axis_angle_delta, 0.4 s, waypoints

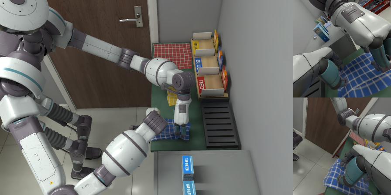R 614 -160 55, 0 1 -100, 0 100 1, 36, tips 21 30 153, 30 86 155, 6 86 155. L 747 -163 51, 1 2 -100, 0 100 2, 36, tips 22 -30 153, 30 -86 155, 6 -86 155. Base. Camera 689 -820 1125, -8 62 -78, 100 3 -8

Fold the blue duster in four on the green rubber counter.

right position: 0.8 0.8 -2.2; rotation: -0.90 -0.44 0.03 0.8; gripper: 3.7; thumb: 0.0 0.0 0.0; index: 0.0 0.0 0.0; middle: 0.0 0.0 0.0
left position: -0.3 0.7 -1.9; rotation: -0.92 0.39 -0.01 0.7; gripper: 3.6; thumb: 0.0 0.0 0.0; index: 0.0 0.1 0.0; middle: 0.0 0.0 0.0
base: 0.0 0.0 0.0
